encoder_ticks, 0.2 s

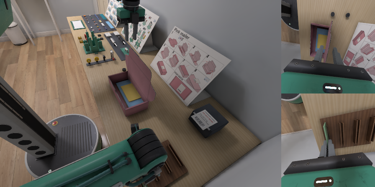R joints 5 55 -12 93 54 -87 91, 478 -537 70, -1 -1 -100, 99 13 -1, 3. L joints 75 12 -76 86 74 -100 -11, 590 -30 293, -1 0 -100, 99 14 -1, 30. Torso joints 825. Base. Camera 421 -621 569, 26 63 -74, 94 -32 5
2105,2673,1911,3101,2666,1057,3089,3,2898,2181,1188,3030,2895,909,1927,30,825,0,0,2048

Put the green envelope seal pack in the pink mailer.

2105,2680,1918,3114,2673,1046,3096,0,2897,2181,1188,3030,2895,909,1927,30,825,0,0,2048
